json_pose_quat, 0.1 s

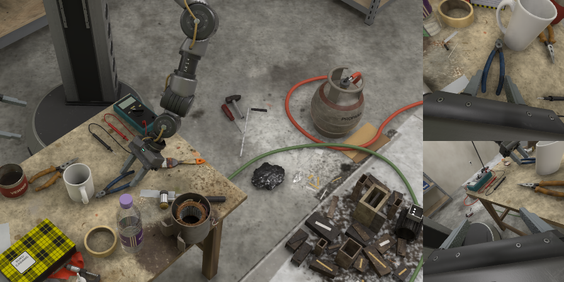R 398 -113 75, -9 91 -41, 98 2 -18, 110. L 574 244 26, 42 -56 -71, -80 -60 0, 47. Camera 1530 436 1398, -63 4 -78, 1 100 4
{"right": {"position": [0.398, -0.113, 0.075], "rotation": [0.437, -0.622, -0.564, -0.324], "gripper": 0.110}, "left": {"position": [0.574, 0.244, 0.026], "rotation": [0.170, 0.827, -0.413, 0.342], "gripper": 0.047}}

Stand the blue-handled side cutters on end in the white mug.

{"left": {"position": [0.568, 0.255, 0.060], "rotation": [0.175, 0.830, -0.407, 0.338], "gripper": 0.037}}
